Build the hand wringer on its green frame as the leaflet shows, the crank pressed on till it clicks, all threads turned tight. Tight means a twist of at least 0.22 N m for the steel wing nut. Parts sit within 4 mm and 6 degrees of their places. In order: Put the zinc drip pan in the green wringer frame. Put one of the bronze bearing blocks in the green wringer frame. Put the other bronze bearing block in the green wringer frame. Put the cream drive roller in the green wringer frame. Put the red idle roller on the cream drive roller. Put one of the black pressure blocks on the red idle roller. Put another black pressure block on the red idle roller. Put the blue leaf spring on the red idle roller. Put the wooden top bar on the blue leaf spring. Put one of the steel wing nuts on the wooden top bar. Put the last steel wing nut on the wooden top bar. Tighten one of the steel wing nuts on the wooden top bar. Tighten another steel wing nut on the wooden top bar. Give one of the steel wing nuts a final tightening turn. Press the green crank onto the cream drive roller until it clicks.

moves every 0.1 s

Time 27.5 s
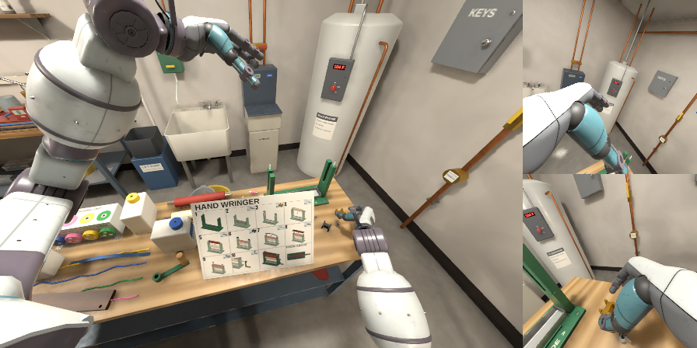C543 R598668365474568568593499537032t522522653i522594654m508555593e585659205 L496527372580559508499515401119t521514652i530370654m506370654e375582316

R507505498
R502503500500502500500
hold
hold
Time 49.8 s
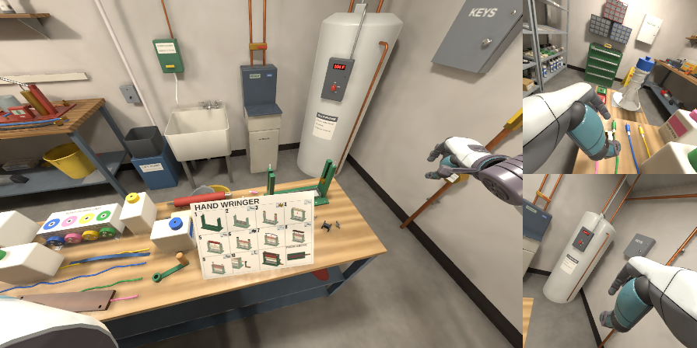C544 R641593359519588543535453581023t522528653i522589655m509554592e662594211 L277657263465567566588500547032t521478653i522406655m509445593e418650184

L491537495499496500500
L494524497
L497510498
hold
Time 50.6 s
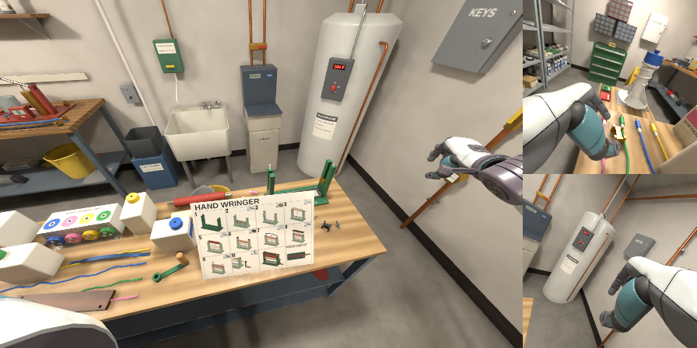C543 R641593359519588543535453581023t522528653i522589655m509554592e662594212 L273669263463567564587500550032t521478653i522406655m509445593e420653190

L491512514
L494511510t500498500i500502500
L496511507t500495500i500505500
L497508505t501493499i501507499m500500499e498501505
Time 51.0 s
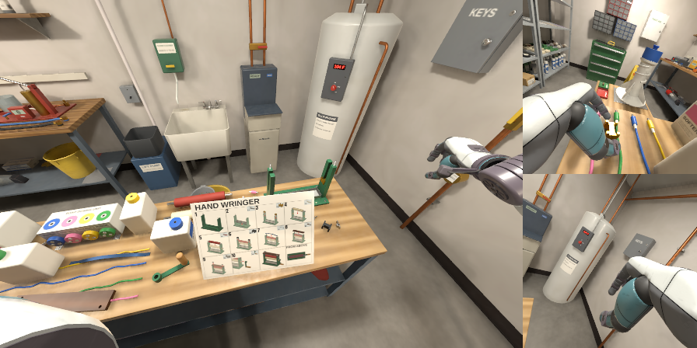C544 R641593359519588543535453581023t522528653i522589655m509554592e662594211 L270674267463567565587500550029t521476653i522407655m509445593e418654194

L499505503t500499500i500501500m500501500e499500502
Lt501500500i500502500e500500501
L500500500t501492499i501510499m500500498
Lt500501500i500501500m500499500
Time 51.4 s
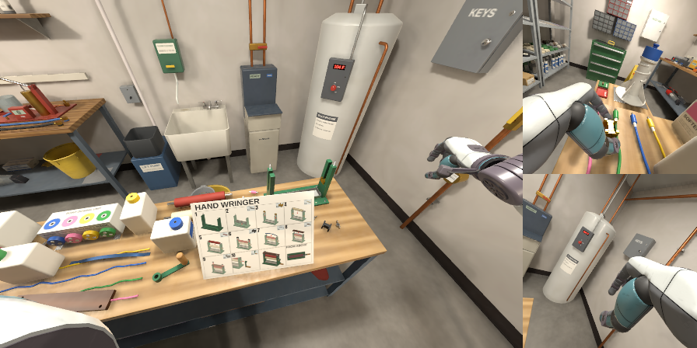C544 R641593359519588543535453581023t522528653i522589655m509554592e662594211 L270675268463567565587500550022t522472653i522413654m509446592e418654195

Lt500499500i500499500m500500501
Lt499499500i500502500
Lt501486498i502515497m500500498
Lt500501501i500499501m500499500
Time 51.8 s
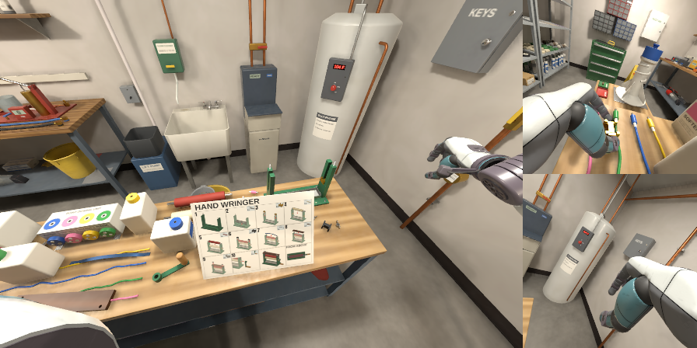C544 R641593359519588543535453581023t522528653i522589655m509554592e662594211 L270675268463567565587500550016t522468652i523417654m509446592e418654195

Lt500500501i500500501
Lt500489498i501511498m500500499
Lt502475493i504525492m500501496
Lt503471491i505528490
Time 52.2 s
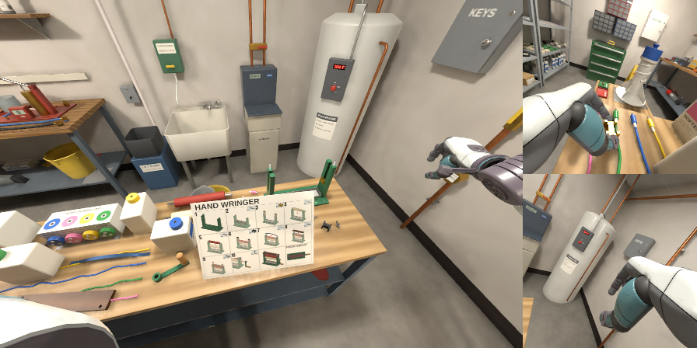C544 R641593359519588543535453581023t522528653i522589655m509554592e662594211 L270675268463567565587500550015t522467653i523418654m509445591e418654195

Lm500500496
L500498500i504527491m500500496
L500493500m500500496
L500488500t503472491m500500496
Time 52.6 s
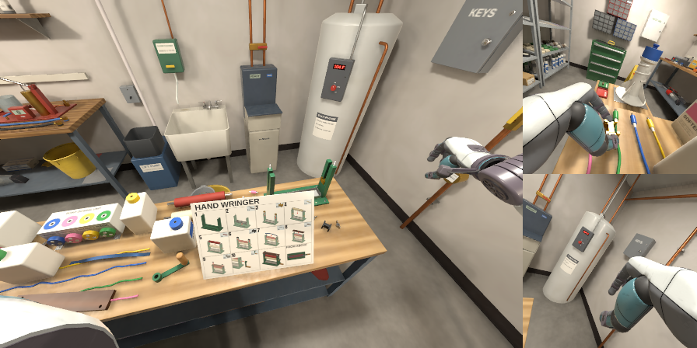C544 R641593359519588543535453581023t522528653i522589655m509554592e662594211 L270674268463567565587500550014t522467653i523419654m509446585e417654195

L500485500
L500486499m500500496
L500491500
L500497500
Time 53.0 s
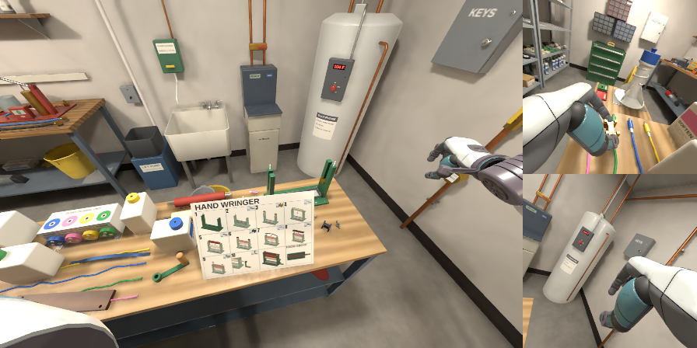C544 R641593359519588543535453581023t522528653i522589655m509554592e662594211 L270669268463567565587500550014t522466653i523419654m509446581e416653194

Lm500499498
hold
L502499500
L510492504500503500500
L521483510500507500500e503494480
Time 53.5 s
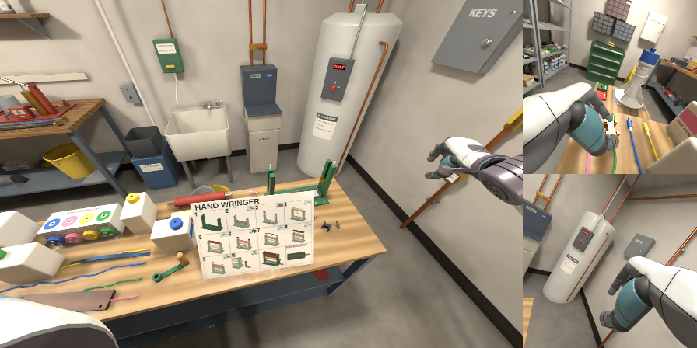C544 R641593359519588543535453581023t522528653i522589655m509554592e662594211 L272668269464567565587500549014t522466653i523419654m509445579e417653193

L531476514500510500500e504491473
L537472516500512500500e504490471
L539471518500513500500e503488470
L539472519501514500500
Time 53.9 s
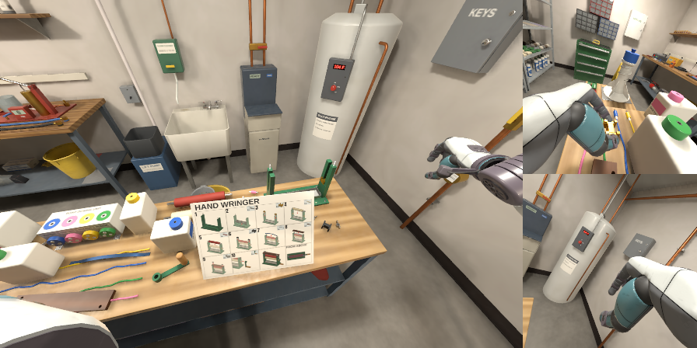C543 R641594359519588543535453581023t522528653i522589655m509554592e662594211 L287657276474567570594501534014t522466653i523419654m509445579e419649182

L539472519501515499500
L539473518500515499500
L540473520500515500500
L541475521501515500500
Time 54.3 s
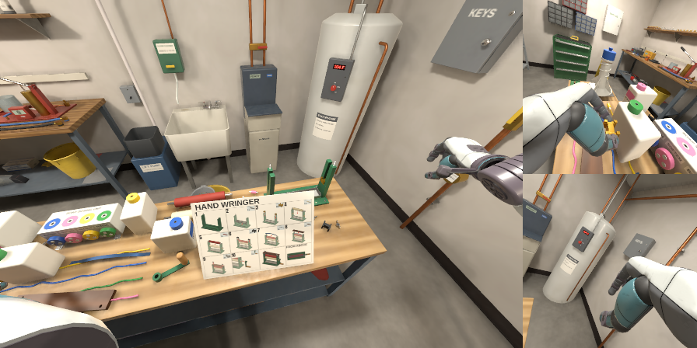C543 R641594359519588543535453581023t522528653i522589655m509554592e662594212 L305645285489567573599501514014t522466653i523419654m509445579e418644171

R500500500 L541476522501515499500
L541477522500515499500e486483480
L540477523500516499500e482482482
L541479524501516499500e482483486
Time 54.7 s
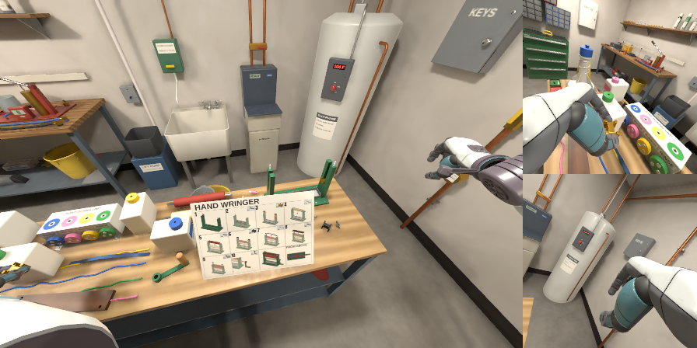C544 R641594359519588543535453581023t522528653i522589655m509554592e662594211 L324636294506568574600500492014t522466653i523419654m509445579e413637163

L541480524501516500500
L542482524500516500500
L542482525500517499500
L542483526500517499500
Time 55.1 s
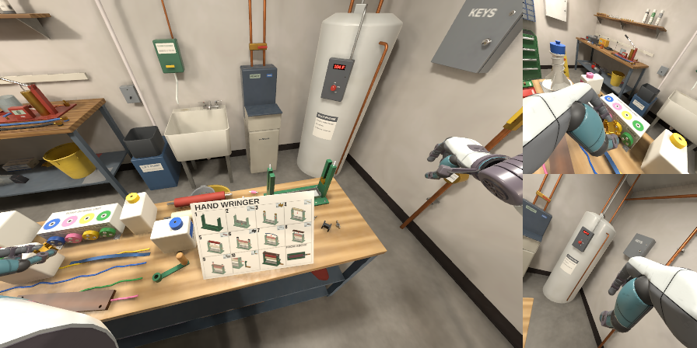C544 R641593359519588543535453581023t522528653i522589655m509554592e662594211 L342628305522568570595500470014t522466653i523419654m509445579e405631161

L542485526501517499500
L543485527501518500500
L543486527500518500500
L543487527500518499500
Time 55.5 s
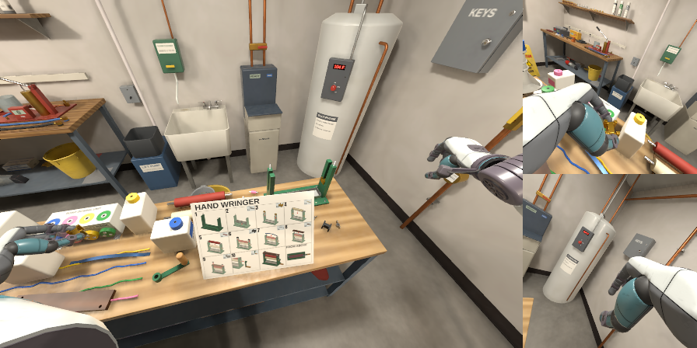C543 R641593359519588543535453581023t522528653i522589655m509554592e662594212 L362622316539568562585500447014t522466653i523419654m509445579e394627163

L543488527501518499500
L543489528501519500500
L544489528500519500500
L544490528500519499500e462488529
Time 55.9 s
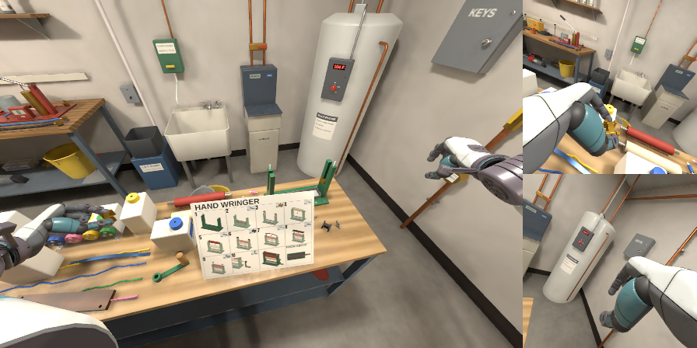C543 R641593359519588543535453581023t522528653i522589655m509554592e662594212 L382618327554568549567500426014t522466653i523419654m509445579e380623172

L543491527501519499500
L542492527501519500500
L542492527500519500500
L542492526500519500500
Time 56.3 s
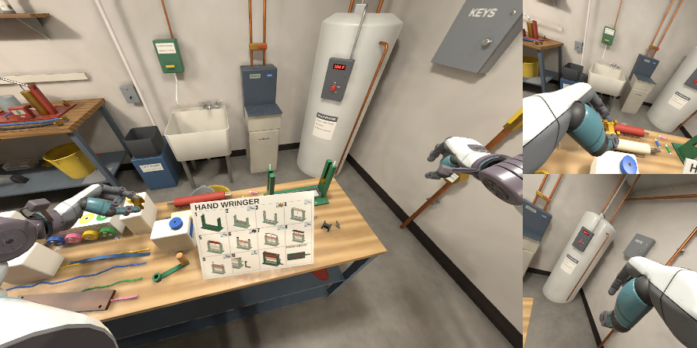C543 R641593359519588543535453581023t522528653i522589655m509554592e662594212 L401614338566568532544500410014t522466653i523419654m509445579e365618188

L542493526501518499500
L542493525500518499500
L542493524500519500500
L541494524501519500500
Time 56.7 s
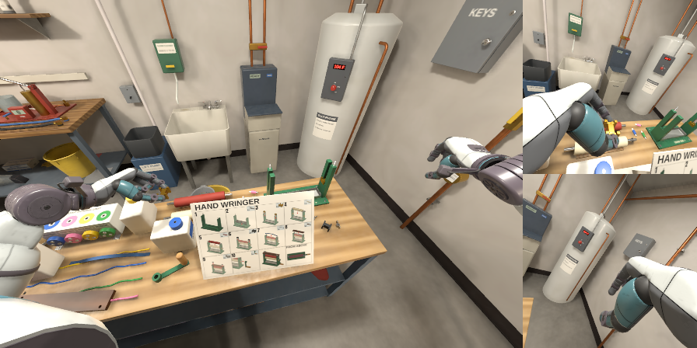C543 R641593359520588543535453581023t522528653i522589655m509554592e662594212 L419612347572568512518499402014t522466653i523419654m509445579e352612209

L541495524501518499500
L541494523500518499500
L540494521500518500500
L538495520501517500500e488473556
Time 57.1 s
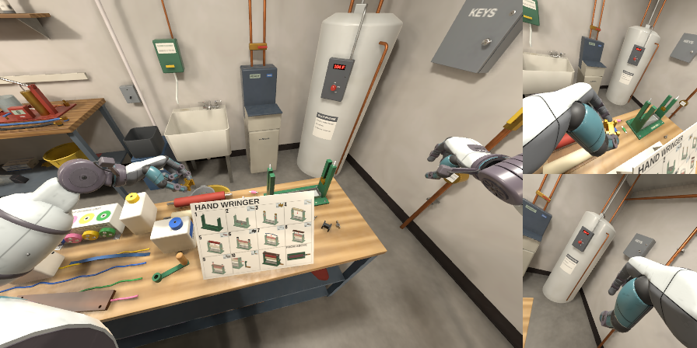C544 R641593359520588543535453581023t522528653i522589655m509554592e662594211 L437610356573568492490499400014t522466653i523419654m509445579e345603234

L525496514501510500500e491477537
L509497506501503499500e496488514
Le499498501
hold
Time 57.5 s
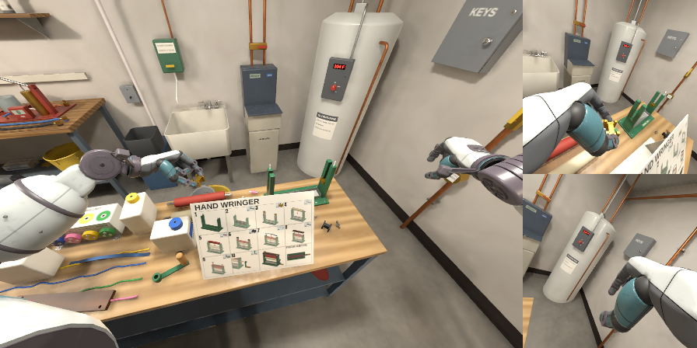C544 R641593359519588543535453581023t522528653i522589655m509554592e662594211 L443609359572568486481500402014t522466653i523419654m509445579e342597243

L499500499500500500500
L500500501
L505500503500502500500e499495507
L515498506500506500500e498488521
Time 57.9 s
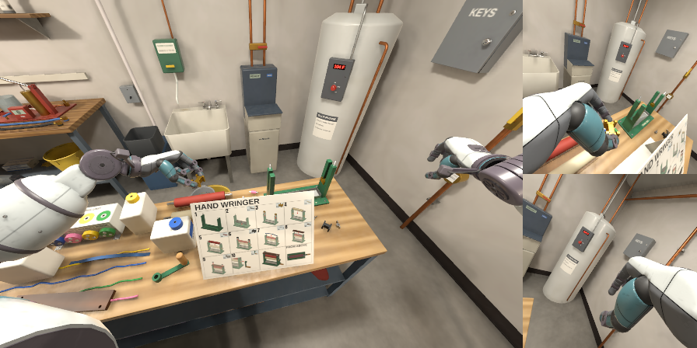C544 R641593359519588543535453581023t522528653i522589655m509554592e662594211 L444609359572568485480500402014t522466653i523419654m509445579e342596244

L523497509500509500500e502492532
L526498511500511500500e511506536
L528498512500512500500e525529538
L531496513500513500500e533537540
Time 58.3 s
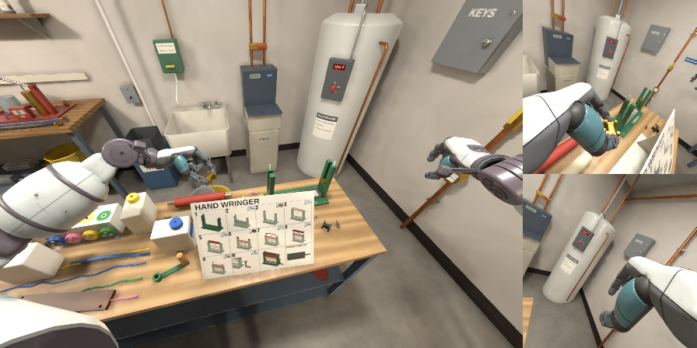C544 R641593359520588543535453581023t522528653i522589655m509554592e662594212 L454609363569568474465499406014t522466653i523419654m509445579e347599259

L534498513500514500500e534529544
L537496515501516500500e535520548
L539498516501517500500
L542499517500517500500
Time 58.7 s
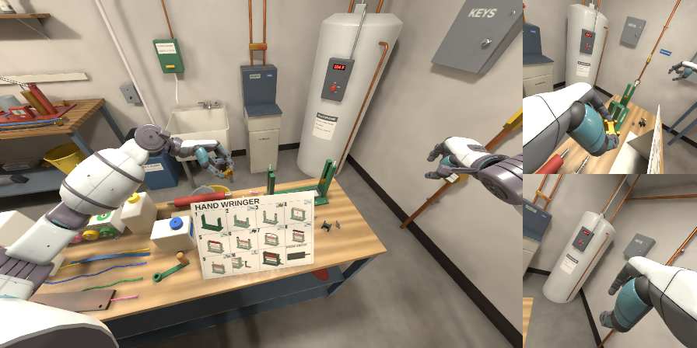C543 R641593359520588543535453581023t522528653i522589655m509554592e662594212 L470608369561568458444499417014t522466653i523419654m509445579e363610281

L543500518500517500500
L543502518501518500500
L543503518501518500500
L544505519500518501500
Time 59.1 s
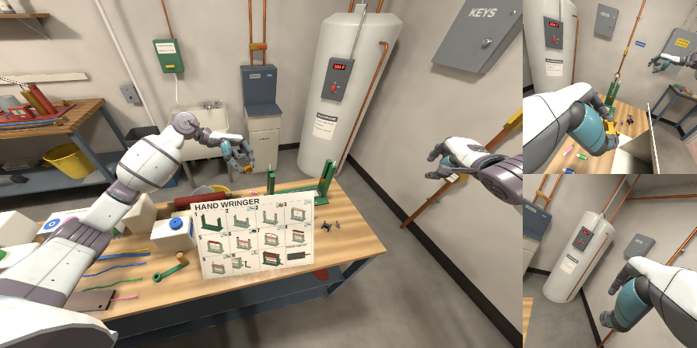C544 R641593359520588543535453581023t522528653i522589655m509554592e662594212 L487609376547568443424500435014t522466653i523419654m509445579e384613302

L544508520500518501500
L543511521500517501500
L540513521500516501500
L533512518501514500500
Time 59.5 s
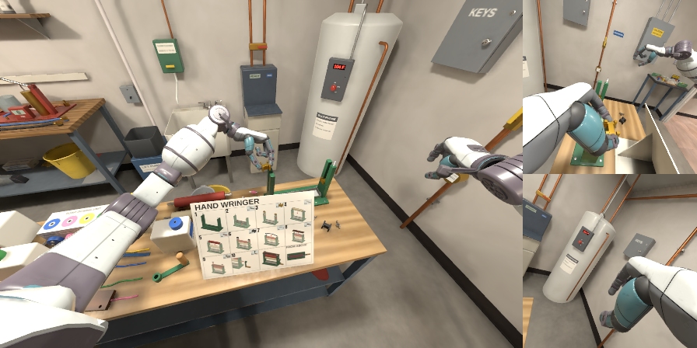C544 R641593359520588543535453581023t522528653i522589655m509554592e662594211 L505614385530567432409498458014t522466653i523419654m509445579e409610321

L523509513501510500500
L511505506
hold
hold
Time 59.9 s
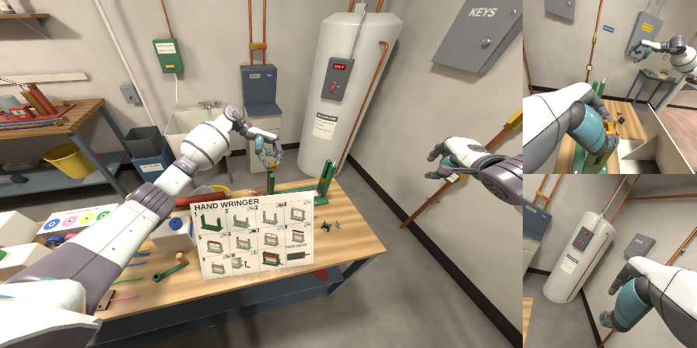C544 R641594359519588543535453581023t522528653i522589655m509554592e661594211 L511617388523567430406498467014t522466653i523419654m509445579e418607326

L499499500
hold
Lt504472491e490489505
L501500500e482479508
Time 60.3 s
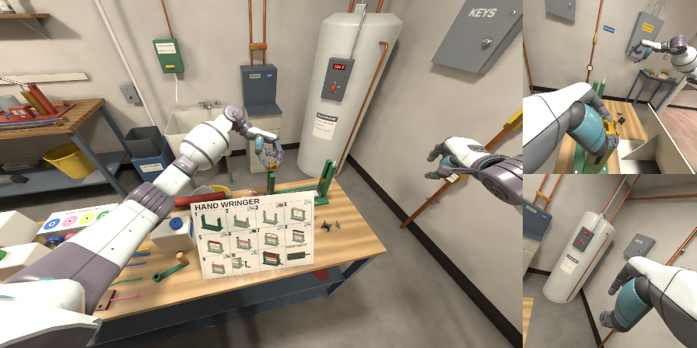C544 R641594359519588543535453581023t522528653i522589655m509554592e661594211 L511617388524568430406498466014t522466653i523419654m509445579e416606327

L499499500500500500500e480474509
L499499500500500500500e481475508
Le483475508
L500500500e485474507
